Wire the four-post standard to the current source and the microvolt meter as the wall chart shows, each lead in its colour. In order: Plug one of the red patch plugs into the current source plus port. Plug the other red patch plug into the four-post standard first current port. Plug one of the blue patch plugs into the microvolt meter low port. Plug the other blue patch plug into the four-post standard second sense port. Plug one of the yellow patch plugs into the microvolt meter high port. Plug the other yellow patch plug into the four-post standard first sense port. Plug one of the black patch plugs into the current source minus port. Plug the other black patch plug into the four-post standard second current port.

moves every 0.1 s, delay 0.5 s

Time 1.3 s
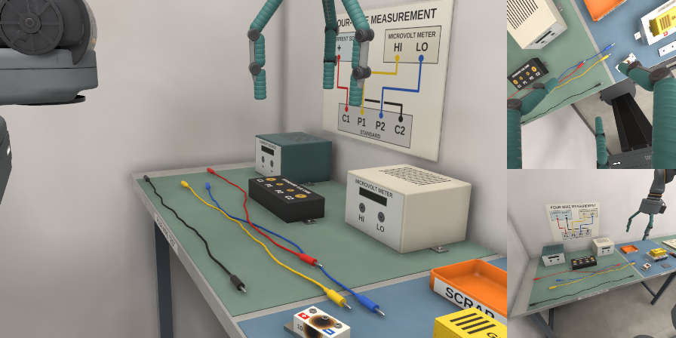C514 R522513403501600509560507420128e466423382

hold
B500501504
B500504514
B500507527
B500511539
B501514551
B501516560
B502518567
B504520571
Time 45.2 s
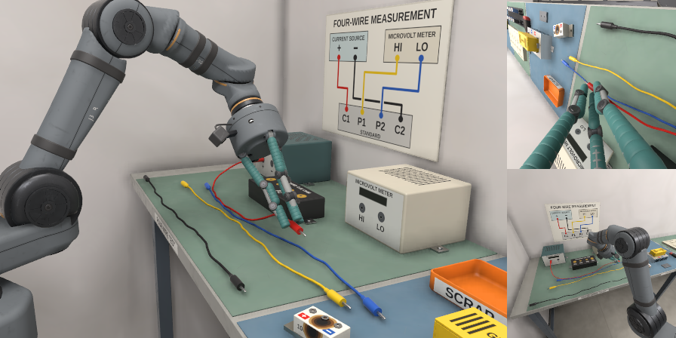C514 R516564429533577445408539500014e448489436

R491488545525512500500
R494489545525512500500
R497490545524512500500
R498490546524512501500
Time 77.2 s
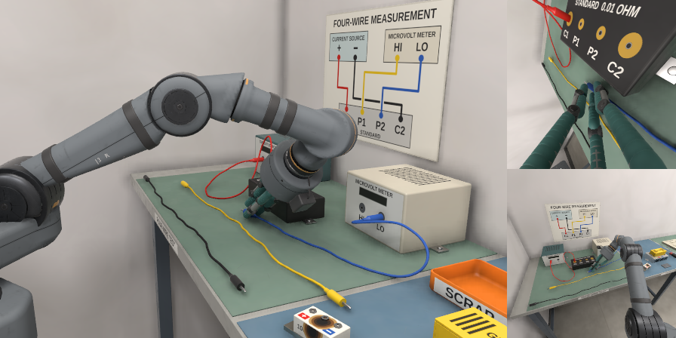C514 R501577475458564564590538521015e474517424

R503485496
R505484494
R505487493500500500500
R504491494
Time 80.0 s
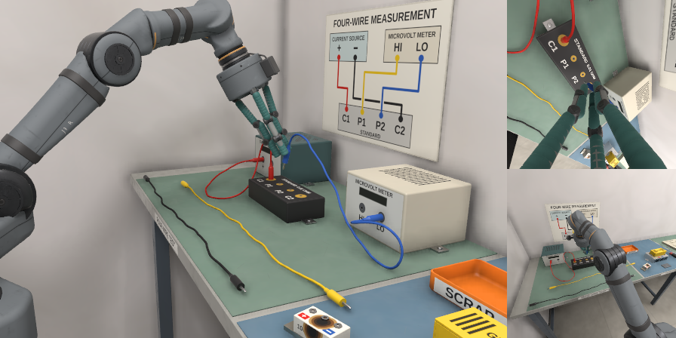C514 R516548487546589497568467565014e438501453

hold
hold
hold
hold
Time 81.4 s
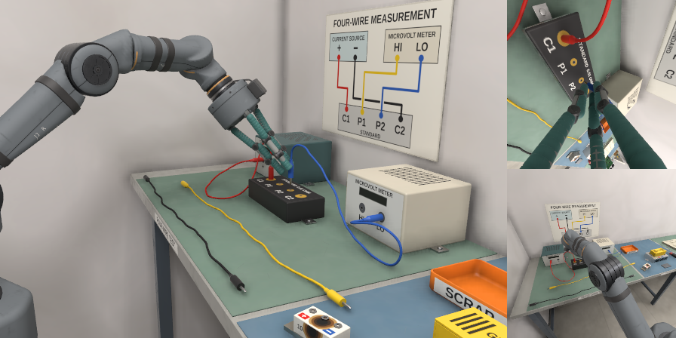C514 R518557489564576490555463575014e427505456

R500505500
R500503500
R500503500
hold
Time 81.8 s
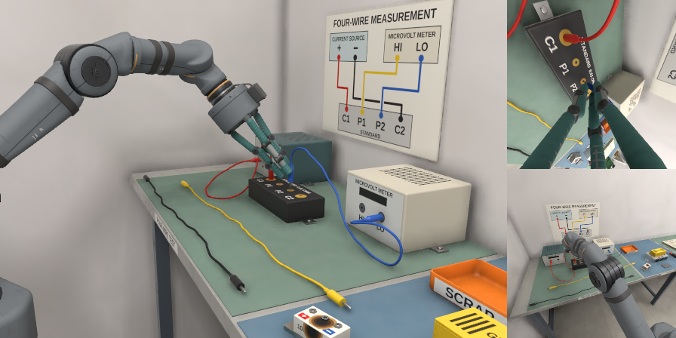C514 R518560488564576490555463575014e427506456

hold
R500507500500500501500
R500512500
R499514499500501502500
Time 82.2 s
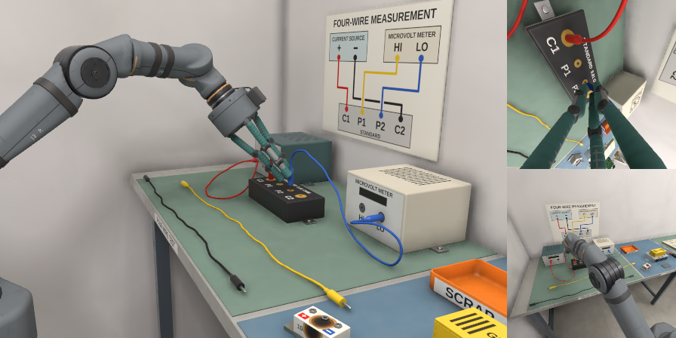C514 R518561488564576490555463575014e426507456

R499514499500501503500
R499518499500501505500
R499521499e506509502
R499523499
R498521498500502505500
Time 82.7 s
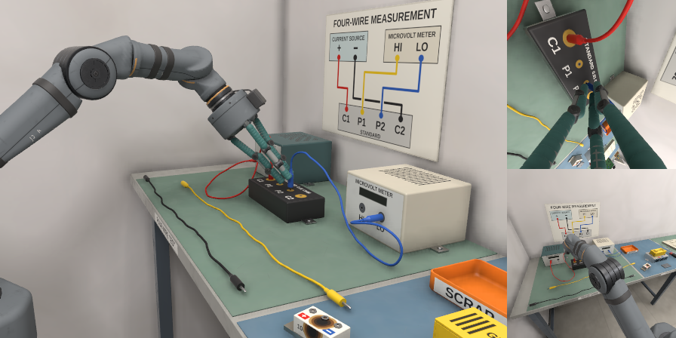C514 R518563488564576491555463575014e426507456

hold
R499520498499501506500
R499511499499500503500
R500503500499500502500
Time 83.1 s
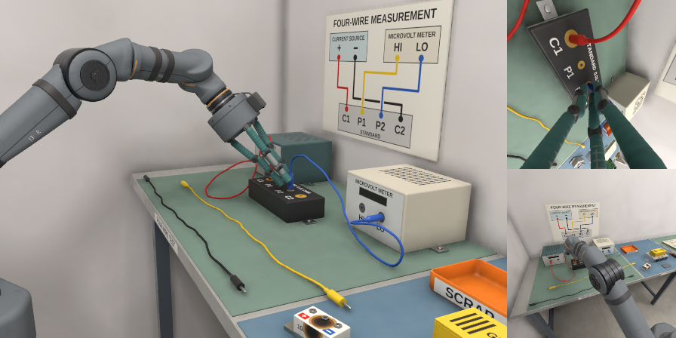C514 R518565488564576491555463575015e426508456

R500498500500500501500
R501495500500500500500
R500494500500499499500
hold
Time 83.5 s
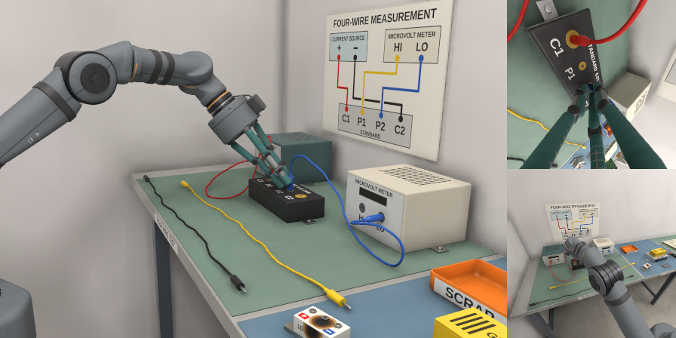C514 R518565488564576491555463575014e427509456

R500494500
hold
R499499499500500500500
hold
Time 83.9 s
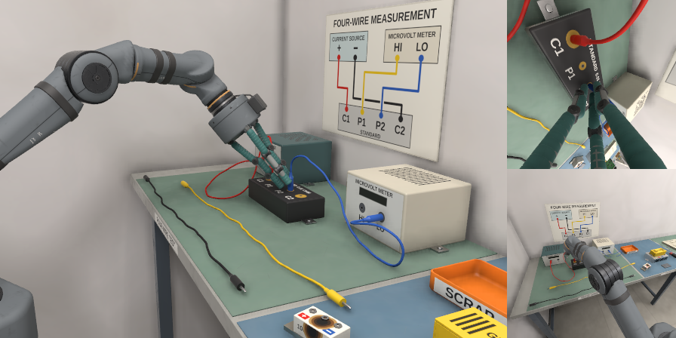C514 R518565488563577490555464575014e427509456

hold
R500499500
R500499500500500500500
hold
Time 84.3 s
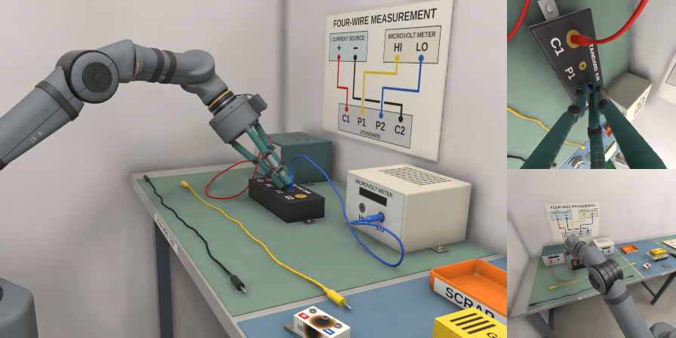C514 R518565488563577491555464575014e427508456

hold
hold
R500500500500500499512
hold
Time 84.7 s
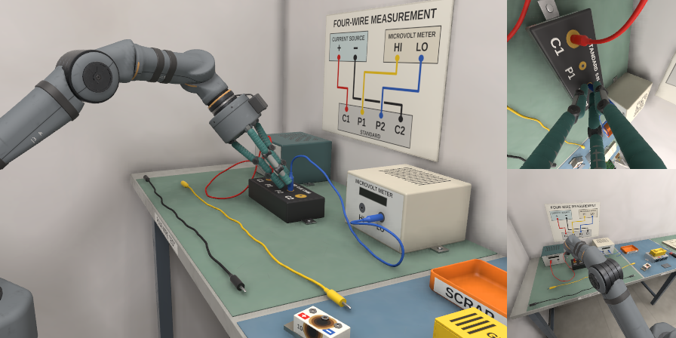C514 R518565488562578491555465575014e427508456

R500500500500500500500
hold
R499502500
hold
hold
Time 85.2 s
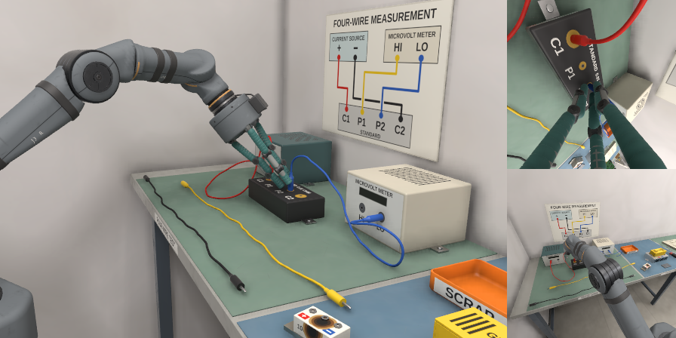C514 R518565488563577491555464575016e427508456

hold
hold
R496493500500500498500
R490484501
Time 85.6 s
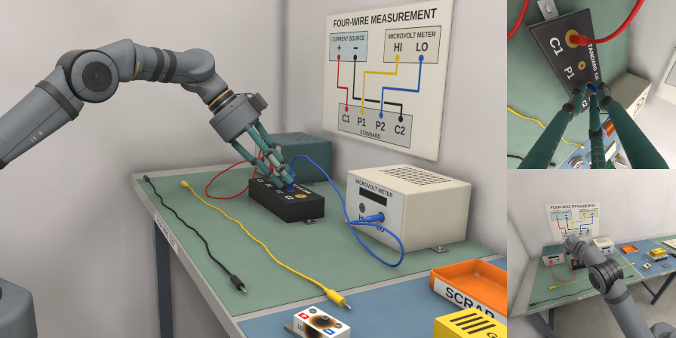C514 R518565488563577491555464575026e427508456

R480472504
R474467502500502500500
R474469491503509500500
R479475478506516500500
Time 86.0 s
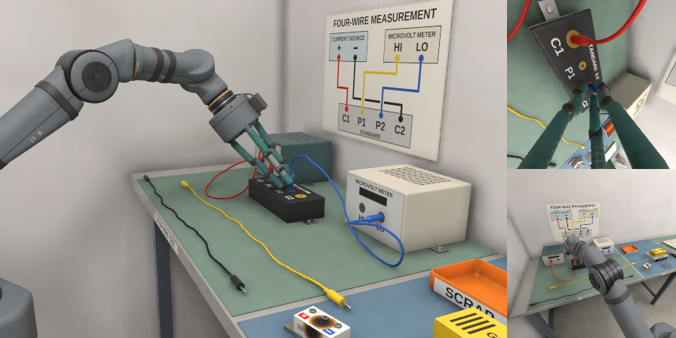C514 R517565488563577491555464575026e427508456

R491487465507523500500
R503499457508527500500
R510508453508528498500
R511510450508528497500
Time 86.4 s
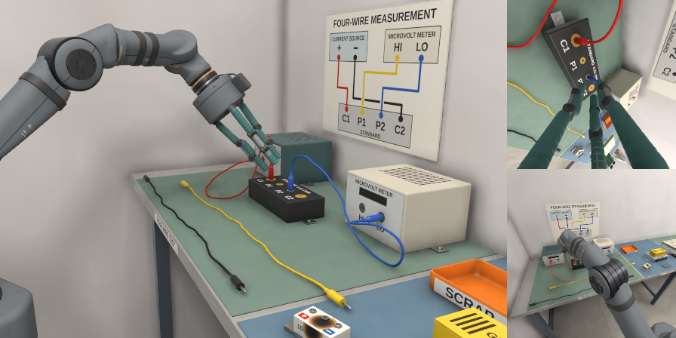C514 R508553489564576490556462574027e420503455

R511510451507527496500
R512512451506527495500
R513513451505526493500
R513513451505526492500
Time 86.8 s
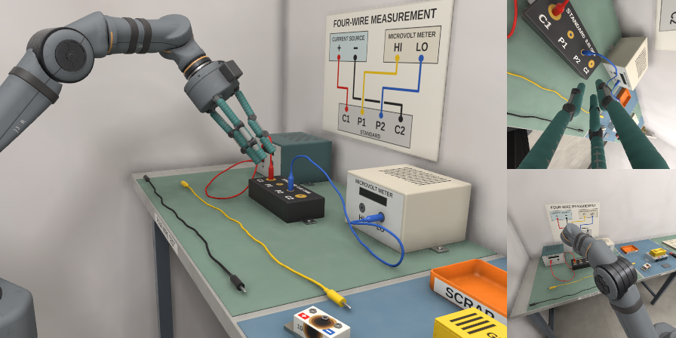C514 R505548476560577479574456550027e418499451

R513513452505525492500
R514513452504525491500
R514514451503525489500
R514516451503524489500e519519489
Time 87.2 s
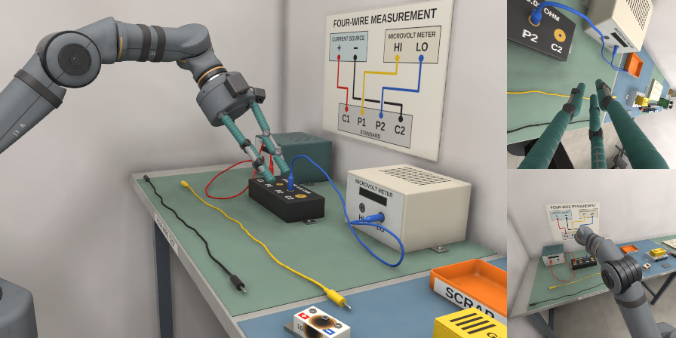C514 R511554451552577463584446505027e423501446

R514516453503523488500e520523489
R514517453502523487500e519521489
R513519458501519488500
R512520464500515491500
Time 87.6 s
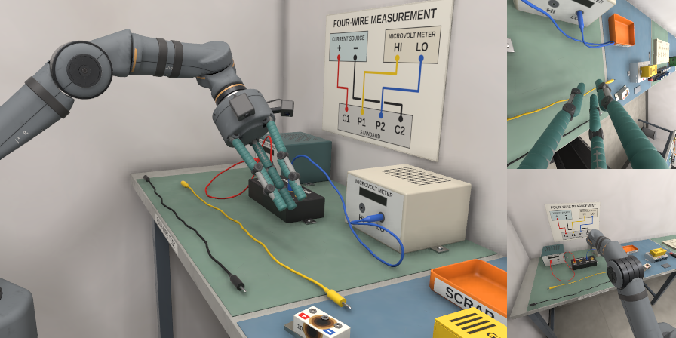C514 R516559432546574451574437474027e430505442

R509515475500509494500
R505512486500504497500
R502506495
hold
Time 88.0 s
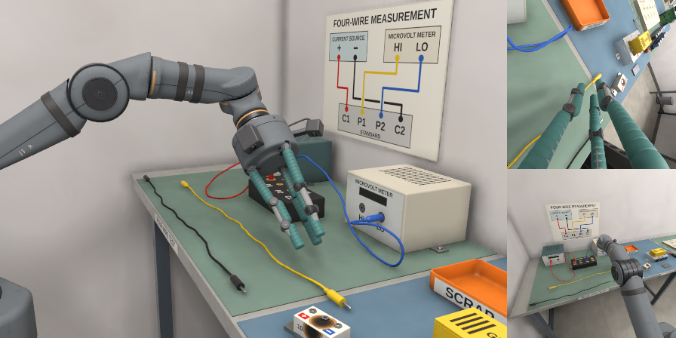C514 R523567408537568437543427447027e438514437

hold
hold
hold
R502502496
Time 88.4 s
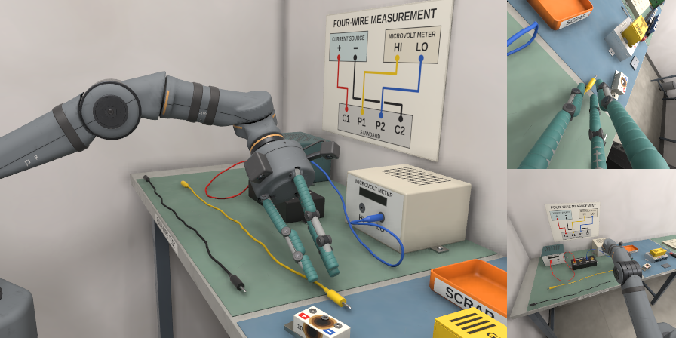C514 R526574398534565433530424442027e444520434

R503504492
R503505491
R503505493500500499500
R503505494
R502504496500500500495
R501503498
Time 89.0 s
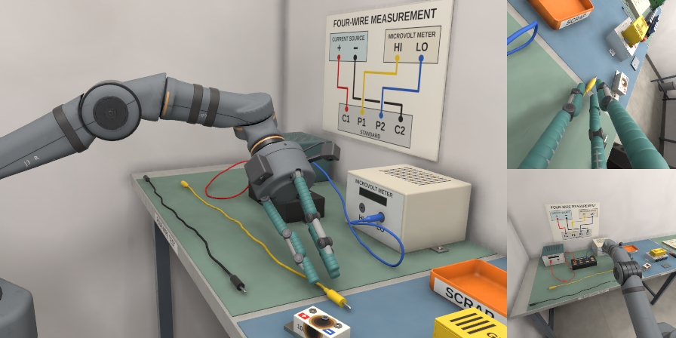C514 R527574398535565433530424442027e444521433

R500503500
R500503500
R500503500500500500478
R500502500
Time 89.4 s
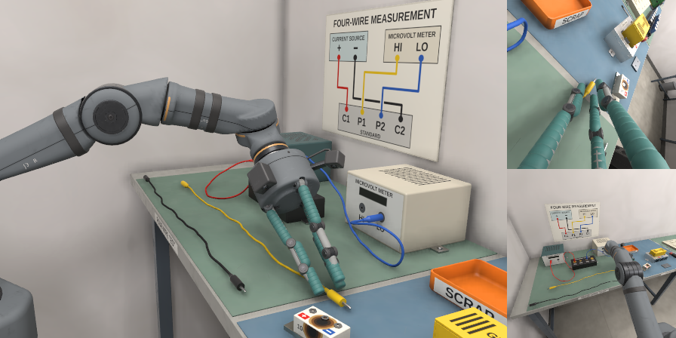C514 R528576394535565432530424442027e445522431

R500501500
hold
R500500500
R500499500
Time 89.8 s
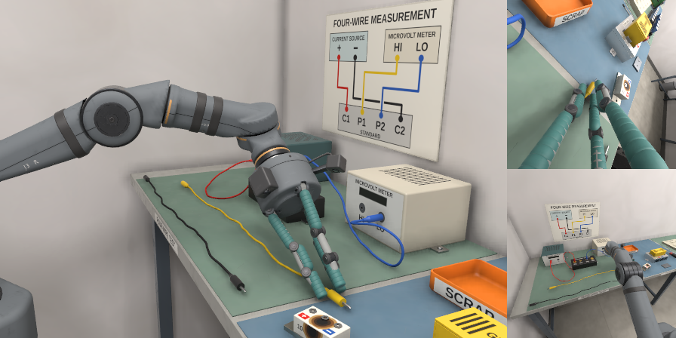C514 R529578394535565432530424442022e446523431

R500497500
R499494501
R498490502
R497486505
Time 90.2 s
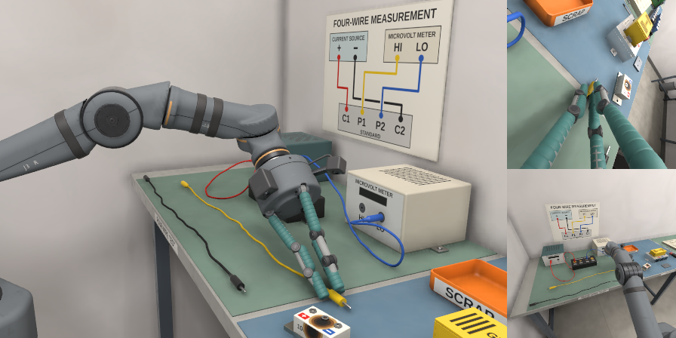C514 R529578394535565432530424442015e446523431

R497484507
R497486507
R497491506
hold
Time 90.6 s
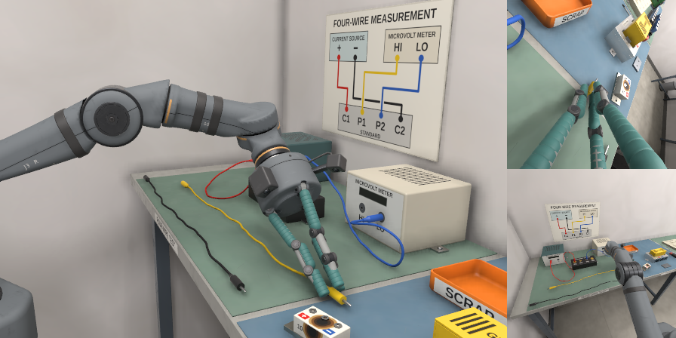C514 R529577394535565432530424442014e445522431

R500499501
hold
hold
hold
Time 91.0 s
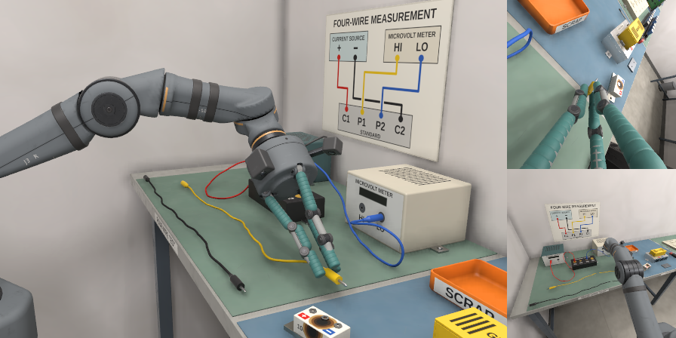C514 R527571397535565433530424442014e444519432

hold
hold
hold
hold
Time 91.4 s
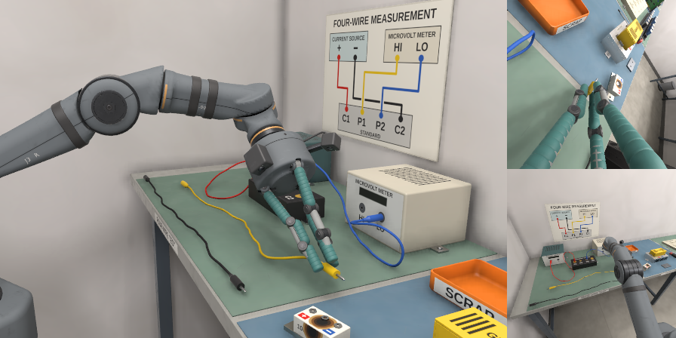C514 R527570398535565432530424442014e444518433

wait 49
R499494503500498500500
R499488508500495500500
R499482516498488500500
R500479524497481501500
R501478529496475502500
R503480532496472502500
R504484534496471501500
R504488534496471501500
